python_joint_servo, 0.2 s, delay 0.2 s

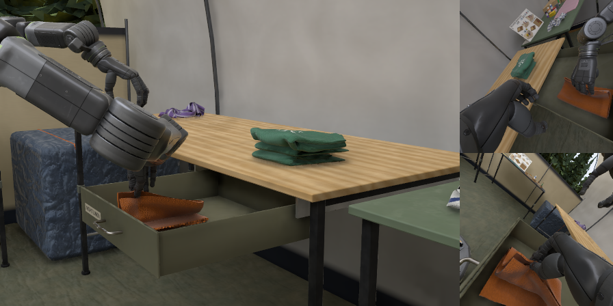R joints 55 42 -73 100 100 -43 -54, 409 -36 740, 0 28 -96, 1 96 28, 0, tips 15 40 124, 21 49 125, 3 47 125, -12 47 122, -28 49 109. L joints 106 55 -99 124 69 -51 41, 456 118 938, 7 -6 -100, -79 61 -9, 50, tips 15 -14 124, 21 -79 125, 4 -80 125, -13 -80 122, -27 -82 109. Torso joints 232. Base. Camera -80 -1216 1062, 54 83 -18, 84 -55 0
right.servo_j([0.953, 0.728, -1.274, 1.738, 1.740, -0.759, -0.948])
right.gripper.move(0.000)
right.move_thumb(0.015, 0.040, 0.124)
right.move_index(0.021, 0.049, 0.125)
right.move_middle(0.003, 0.047, 0.125)
right.move_ring(-0.012, 0.047, 0.122)
right.move_little(-0.028, 0.049, 0.109)
left.servo_j([1.851, 0.958, -1.731, 2.167, 1.200, -0.891, 0.713])
left.gripper.move(0.050)
left.move_thumb(0.015, -0.014, 0.124)
left.move_index(0.021, -0.079, 0.125)
left.move_middle(0.004, -0.080, 0.125)
left.move_ring(-0.013, -0.080, 0.122)
left.move_little(-0.027, -0.082, 0.109)
torso.move(0.232)
base.move(0.000, 0.000, 0.000)

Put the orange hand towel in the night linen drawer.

right.servo_j([1.001, 0.695, -1.299, 1.757, 1.672, -0.772, -0.836])
right.move_thumb(0.022, 0.082, 0.098)
right.move_index(0.018, 0.024, 0.111)
right.move_middle(0.006, 0.035, 0.117)
left.move_little(-0.027, -0.081, 0.109)
